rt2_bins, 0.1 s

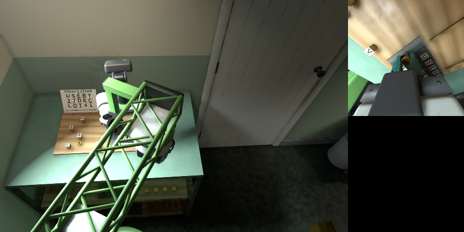R 524 374 87, 0 0 -100, 100 3 0, 24. Base. Camera -98 -224 1266, 57 21 -79, 41 -91 6

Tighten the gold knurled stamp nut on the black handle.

0 129 128 128 129 128 86 217 128 128 128
